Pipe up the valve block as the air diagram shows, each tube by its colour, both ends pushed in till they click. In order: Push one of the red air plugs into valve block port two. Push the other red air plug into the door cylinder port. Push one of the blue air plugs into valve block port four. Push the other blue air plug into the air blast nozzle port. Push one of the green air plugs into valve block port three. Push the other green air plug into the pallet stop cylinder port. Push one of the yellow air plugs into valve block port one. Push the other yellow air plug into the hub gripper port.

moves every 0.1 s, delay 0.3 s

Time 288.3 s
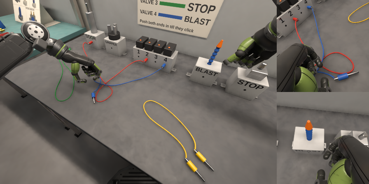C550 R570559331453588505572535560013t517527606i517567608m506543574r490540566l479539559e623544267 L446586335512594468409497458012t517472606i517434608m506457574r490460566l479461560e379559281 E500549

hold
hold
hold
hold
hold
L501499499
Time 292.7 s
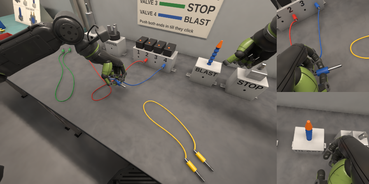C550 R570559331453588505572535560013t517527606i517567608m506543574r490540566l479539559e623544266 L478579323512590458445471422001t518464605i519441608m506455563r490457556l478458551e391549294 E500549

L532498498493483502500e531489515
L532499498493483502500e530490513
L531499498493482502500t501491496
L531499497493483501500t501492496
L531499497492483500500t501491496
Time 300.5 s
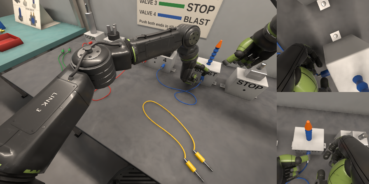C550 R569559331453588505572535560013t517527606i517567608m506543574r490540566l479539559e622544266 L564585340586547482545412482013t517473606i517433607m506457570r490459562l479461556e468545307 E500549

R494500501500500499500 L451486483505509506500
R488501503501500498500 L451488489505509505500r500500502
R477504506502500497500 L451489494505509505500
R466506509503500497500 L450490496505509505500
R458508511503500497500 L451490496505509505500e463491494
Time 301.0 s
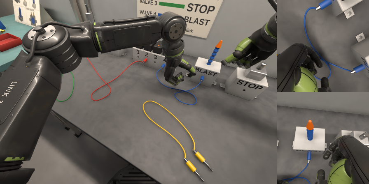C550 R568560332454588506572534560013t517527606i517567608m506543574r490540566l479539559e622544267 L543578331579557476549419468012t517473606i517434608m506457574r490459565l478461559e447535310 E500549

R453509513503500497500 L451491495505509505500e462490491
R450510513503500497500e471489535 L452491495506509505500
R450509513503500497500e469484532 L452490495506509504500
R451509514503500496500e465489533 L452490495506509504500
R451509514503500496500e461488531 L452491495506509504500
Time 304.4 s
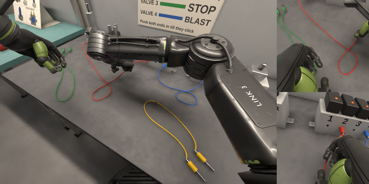C550 R474587360479594526577500563013t517527606i517567608m506543574r490540566l479539559e538540311 L435560322541588477522465409012t517473606i517434608m506457574r490459566l478461559e370540262 E500549

B503521493
B504527492
B505532490
B506537489
B507541487
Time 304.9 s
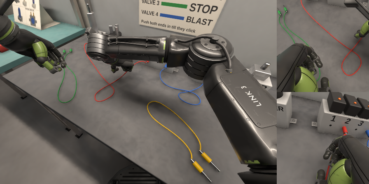C550 R473587360478594526577500563013t517527606i517567608m506543574r490540566l479539559e537540311 L435560322541588477522465409012t517473606i517434608m506457574r490459566l478461559e369540261 E500549

B508545486
B509549484
B509553483
B510555483
B510558482
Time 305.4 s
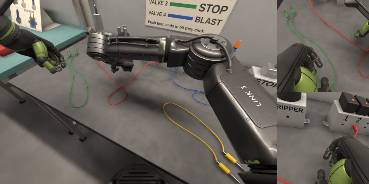C550 R474587360479594526577500563013t517527606i517567608m506543574r490540566l479539559e538540311 L435560322541588477522465409012t517473606i517434608m506457574r490459566l478461559e369540262 E500549

B510560481
B511562480
B511563481
B511564480
B511563480
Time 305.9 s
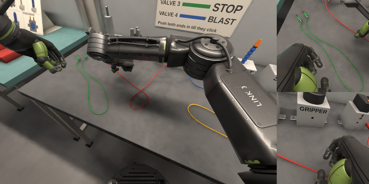C550 R474587360479594526577500563013t517527606i517567608m506543574r490540566l479539559e538540311 L435560322541588477522465409012t517473606i517434608m506457574r490459566l478461559e369540261 E500549

B511563480
B511561481
B511560481
B510558482
B509556483
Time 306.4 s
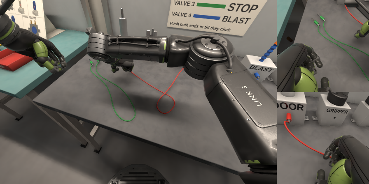C550 R474587360479594526577500563013t517527606i517567608m506543574r490540566l479539559e539540311 L435560322542588477522465409012t517473606i517434608m506457574r490459566l478461559e370540262 E500549

B509552484
B509549484
B508545486
B507540487
B506536489
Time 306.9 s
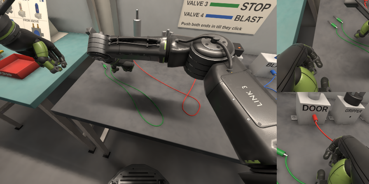C550 R474587360479594526577500563013t517527606i517567608m506543574r490540566l479539559e539540311 L435560322542588477522465409012t517473606i517434608m506457574r490459566l478461559e370540262 E500549

B505531490
B504526492
B503521494
B502515495
B502509497
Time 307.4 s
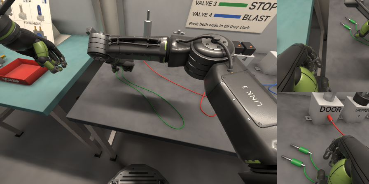C550 R474587360479594526577500563013t517527606i517567608m506543574r490540566l479539559e539540311 L436560322542588477522465409012t517473606i517434608m506457574r490459566l478461559e370540262 E500549

hold
hold
hold
hold
hold
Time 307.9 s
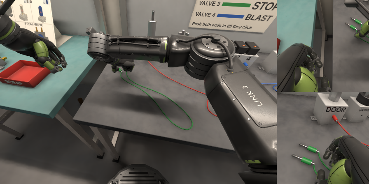C550 R474587360479594526577500563013t517527606i517567608m506543574r490540566l479539559e539540311 L436560322542588477522465409012t517473606i517434608m506457574r490459566l478461559e370539262 E500549

hold
hold
hold
R499506508
R497514516500499500500e492515500
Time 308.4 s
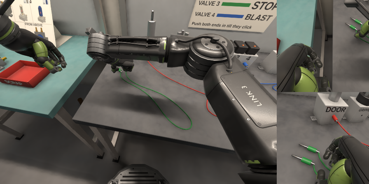C550 R474587360479594526577500563013t517527606i517567608m506543574r490540566l479539559e538540311 L435560322542588477522465409012t517473606i517434608m506457574r490459566l478461559e370540262 E500549

R494518516e488522500
R492518510
R493513504
R496508500
R498505498
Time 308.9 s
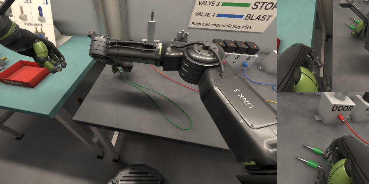C550 R472592366479594525577500564013t517527606i517567608m506543574r490540566l479539559e535545311 L435560322541588477522465409012t517473606i517434608m506457574r490459566l478461559e370540262 E500549

R499504497t501504500i500496500
R500503498t501505499i501496499m500500499
R500502498t502512495i502490495m500500497r500500497l500500498
R500501499t500501499i500497499m500501500r500501500l500499500
Rt501506498i501493498m500500499r500501498l500500498
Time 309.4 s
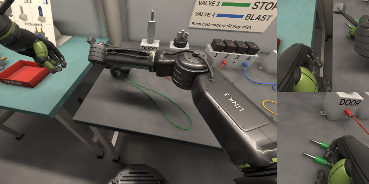C550 R469598367479594526577500564012t517528606i517566607m506543574r490540566l479539559e532549310 L435560322541588477522465409012t517473606i517434608m506457574r490459566l478461559e370540262 E500549

R501499499t500505498i501493498m500500497r500500497l501500497
Rt500507498r500500497
Rt501511495i502489495m500500497r500500497
Rt501512495i502488495m500500497r500500497l501501498
Rt501513494i502487494m500500497l500501498
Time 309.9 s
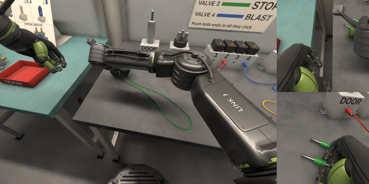C550 R469598366478594526577500564001t518535604i519559606m506543571r490541563l479539557e532550310 L435560322541588477522465409012t517473606i517434608m506457574r490459566l478461559e370540262 E500549

Rt502514493i503486493m500500497r500501497l500501498
Rt502516491i503484491m500500497l500500498
Rt502518490r500501498l500501498
Rm500501498r500501498
R501498499
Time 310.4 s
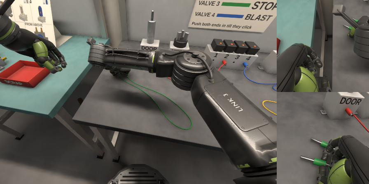C550 R469598366478594526577500564000t518536605i521558606m507543566r490541559l479540553e532550310 L435560322541588477522465409012t517473606i517434608m506457574r490459566l478461559e370540262 E500549

R501493499t502517490m500501499r500501499l500501499
R502484499500500501500
R508470498499502503500
R516461497497504504500
R528460496496506506500e525479503
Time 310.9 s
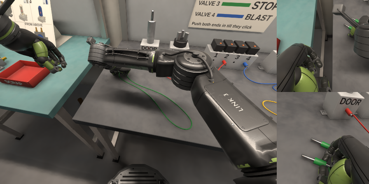C550 R469597366478594526577500564000t518536605i518558607m507544563r490542556l478541551e532549310 L435560322542588477522465409012t517473606i517434608m506457574r490459566l478461559e370540262 E500549

R538466494495507507500
R548477492495508508500
R554489491494508508500e554498500
R557496491495508509500e558493495
R556498491495508509500e557497491
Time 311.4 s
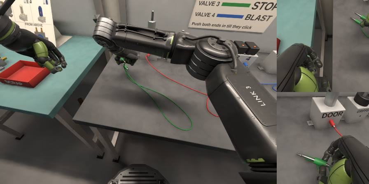C550 R480580365472593523581510557000t518536605i518558607m507545563r490542556l478542551e544541312 L435560322542588477522465409012t517473606i517434608m506457574r490459566l478461559e370540262 E500549

R556499491495508508500e554503488
R556500491495508508500e552508485
R556500491495508508500e551508481
R555500491496508509500
R556499491496508509500
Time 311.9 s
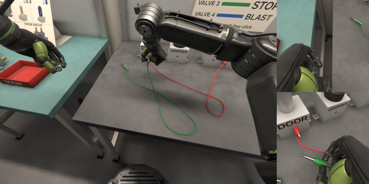C550 R508577360461590519586528543000t518536605i518558607m507545563r490542556l478542551e574540309 L435560322542588477522465409012t517473606i517434608m506457574r490459566l478461559e369540261 E500549

R556500490496507509500
R555500490497507509500
R556500491498508509500e538507466
R556499491498508508500e533505466
R555499491498508509500e530505464
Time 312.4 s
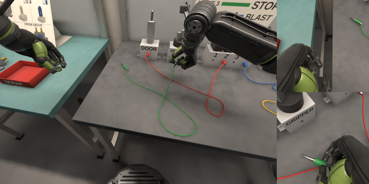C550 R537577356449584519585545528000t518536605i518558607m507545563r490542556l478542551e600545296 L435560322542588477522465409012t517473606i517434608m506457574r490459566l478461559e369540261 E500549

R555500490497508509500
R555499491498508509500
R555499491499507509500
R555500491499507509500
R555500490499508509500
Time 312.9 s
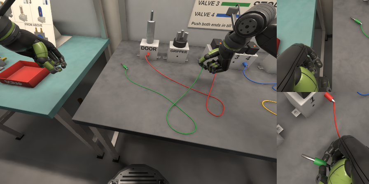C550 R566577352438575524579560514000t518536605i518558607m507545563r490542556l478542551e618549277 L435560322541588477522465409012t517473606i517434608m506457574r490459566l478461559e369540261 E500549

R553499490500508509500
R551499493501508509500
R546501497500508509500
R535506503500508509500
R523512509501508509500
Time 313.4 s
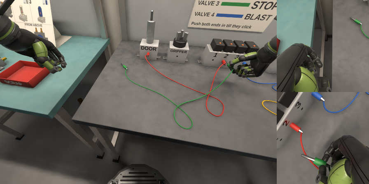C550 R595577349430564532568573502000t518536605i518558607m507545563r490542556l478542551e626551261 L435560323541588477522465409012t517473606i517434608m506457574r490459566l478461559e369540262 E500549

R513520512501508509500
R505522513502508508500
R502517509502507507500
R501510505501505505500
R500504502
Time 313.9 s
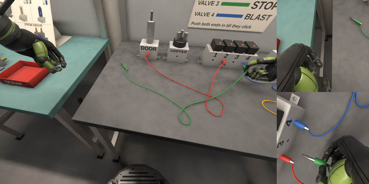C550 R612582352425550543553584494000t518536605i518558607m507545563r490542556l478542551e627553258 L435560323541588477522465409012t517473606i517434608m506457574r490459566l478461559e369540262 E500549

hold
hold
hold
hold
hold
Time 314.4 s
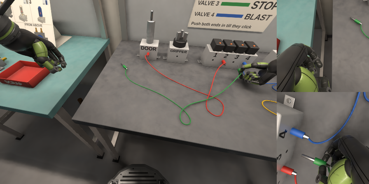C550 R612587356425544549546588492000t518536605i518558607m507545563r490542556l478542551e627555258 L435560323541588477522465409012t517473606i517434608m506457574r490459566l478461559e369540262 E500549

R498498499
Ri504483489
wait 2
R499499500
R500499502500499501500
R500498505499499501500
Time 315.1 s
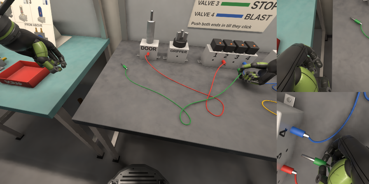C550 R612587356425544549546588491000t518536605i518558607m507545563r490542556l478542551e627555258 L435560323541588477522465409012t517473606i517434608m506457574r490459566l478461559e369540262 E500549

R500498506
R499498505499499500500
R499498505499499500500
R500498505499499500500
R500498505499500500500
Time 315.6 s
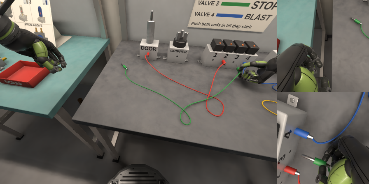C550 R612587358424544548545589491000t518536605i518558607m507545563r490542556l478542551e626555261 L435560323541588477522465409012t517473606i517434608m506457574r490459566l478461559e369540262 E500549

R500498505499500500500t503518489
R500498505498499500500
R500499504
R500499504
R500498504
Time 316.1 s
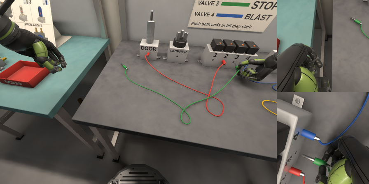C550 R612587361423545546545589489000t518536605i518558607m507545563r490542556l478542551e624555266 L435560323541588477522465409012t517473606i517434608m506457574r490459566l478461559e369540262 E500549

R500498504
R500498504
R500498504
R500498503
R500499501
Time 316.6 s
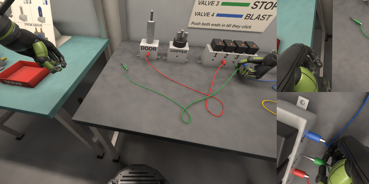C550 R612587364423545545545588489000t518536605i518558607m507545563r490542556l478542551e622555270 L435560323541588477522465409012t517473606i517434608m506457574r490459566l478461559e369540262 E500549

R500499500
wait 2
R501498502
R502498505t502518490i504483490r499501500
Rt501513493i502488493m500500502r500500502l500499501
Rt500502498i500498498m500499507r500499504l501499503
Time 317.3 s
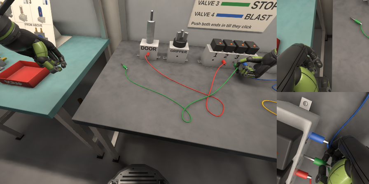C550 R613587365423545545545589489000t518536605i518558607m507545563r490542556l478542551e621555272 L435560323541588477522465409012t517473606i517434608m506457574r490459566l478461559e369540262 E500549

Rt500494502i499505501m500499509r500499506l501498507
Rt500493503i499506501m500499504r500499504l500499504
Rt500493503i499505501m500500502
Rt500497500i499504500m500500502r500500502l500500502
Rt500500499i500502500m500500504r500500502
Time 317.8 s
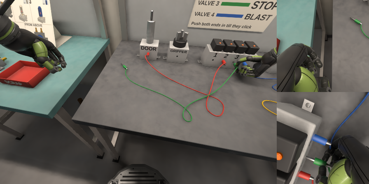C550 R613587367423545545545588489002t517535605i518560607m507543569r490542560l479540554e620555274 L435560323541588477522465409012t517473606i517434608m506457574r490459566l478461559e369540262 E500549

R499499499500501499500
R500499499503506499500t500501499r500500502l500500501
R500499499507511499500i500499500
R500498498509514499500r500499501
R499498498509515499500r500499501l501499501
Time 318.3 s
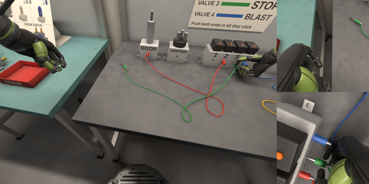C550 R613587367423546545546588489010t517529607i517566608m507543574r490541564l478540558e620555274 L435560323541588477522465409012t517473606i517434608m506457574r490459566l478461559e369540262 E500549

R499498498509514498500i500499500
R499499499508514498500i500499500
R499498499508514497500
R499498498508513497500
R499498498505508498500
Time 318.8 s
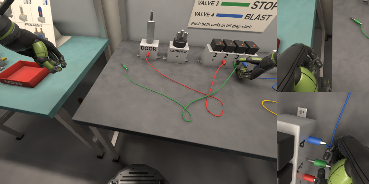C550 R614586368438539568545589491009t517530606i517565608m507543574r490540566l479539559e626556261 L435560323541588477522465409012t517473606i517434608m506457574r490459566l478461559e369540262 E500549

R499499499
hold
Rt500504500i500495500
hold
Rt500504500i501495500
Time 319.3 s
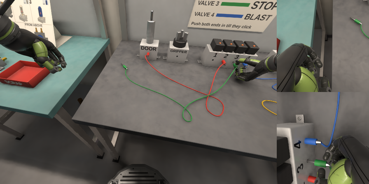C550 R614586368453533582546588491009t517530606i517565608m507543574r490540566l479539560e628556255 L435560323541588477522465409012t517473606i517434608m506457574r490459566l478461559e369540262 E500549

Ri501495500
Rt500502500i501495500
Rt500499500i500499499
Rt501506496i501492495m500500498r500500499l500500499
Rt502514492i503485491m500500497r500500497l500500497
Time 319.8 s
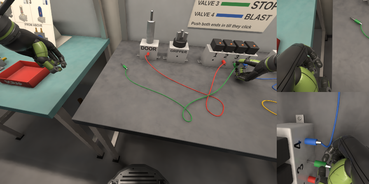C550 R614586368453533582546588491002t517534607i518559609m507543574r490540566l479539560e628556255 L435560323541588477522465409012t517473606i517434608m506457574r490459566l478461559e369540262 E500549

Rt502519488i504480487m500500497l501500497
Rt502518490i504482489m500500497r500500497
Rt502513493i503486492m500500497r500500497l501501497
Rt501509495i502490494m500500497
Rm500500497r500500497l500500498
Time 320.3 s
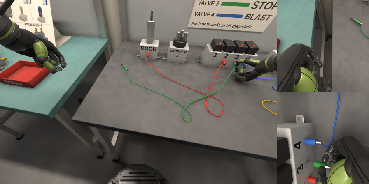C550 R614586368453533582546588491002t518534606i518558608m507543572r490540564l479539557e628556255 L435560323541588477522465409012t517473606i517434608m506457574r490459566l478461559e369540262 E500549

Rm500500497r500500497l500500498
R499498502t501512494i502487493m500500497l500500498
R500498503t501514493i502486492m500500497r500501498l500501498
R500498505t501516491i502484490
R500498507t502517490i501482489m500501498r499501498l500501499
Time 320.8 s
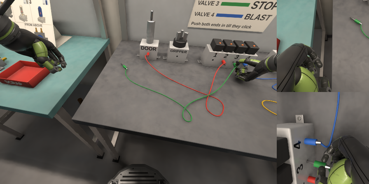C550 R614586368453533582546588491002t518534607i519558608m507543567r490540559l479539554e628556255 L435560323541588477522465409012t517473606i517434608m506457574r490459566l478461559e369540262 E500549

R500497508t503520487i502480486r499501499l500501499
R500498509m500501499
R500498509m500501499r500502499e498498507
R499498509t504520488l500501500
R499498509
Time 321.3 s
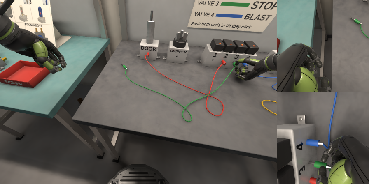C550 R615586370453533582546588491002t516534606i519558609m507544563r490541557l478541551e627556257 L435560323541588477522465409012t517473606i517434608m506457574r490459566l478461559e369540262 E500549

R500499511
R500499512
R500499512
R500498511
R499498509
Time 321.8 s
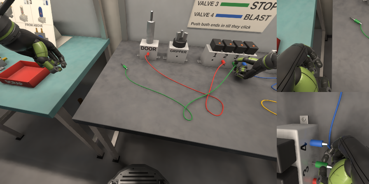C550 R615586372453533582546588491002t516535606i518558609m507545563r490543556l478542551e626556260 L435560323541588477522466409012t517473606i517434608m506457574r490459566l478461559e369540262 E500549

R499498507
hold
hold
R498498504t504518489i504480486m500500501
R498498501t503510494i503489492m500499504r500498502l501498502
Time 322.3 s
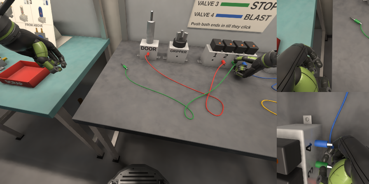C550 R616586374453533582546588491002t516535606i518558609m507545563r490543556l478542551e626556262 L435560323541588477522466409012t517473606i517434608m506457574r490459566l478461559e369540262 E500549

R497498500t502499499i500501497m500500507r500499505l501497504
R498498500t501493502i498508499m500499509r500498509l501498507
R499497499t500492502i497509499m499499508l500499506
R500497497t500492502i498508500m500499504
R504495491t500497499i499505500m500500503r500500502l500500502
R507492484t500500499m500500502
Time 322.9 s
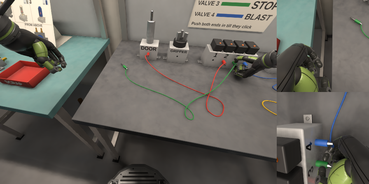C550 R615586373453533582546588491007t518531606i518563607m507544570r490541563l479539557e626556260 L435560323541588477522465409012t517473606i517434608m506457574r490459566l478461559e369540262 E500549

R501488477498497498500i499501500m500500501
R488486475496494495500i500499500
R472486477494492493500
R458488482493490492500i500498500
R449492491493489491500i500498500
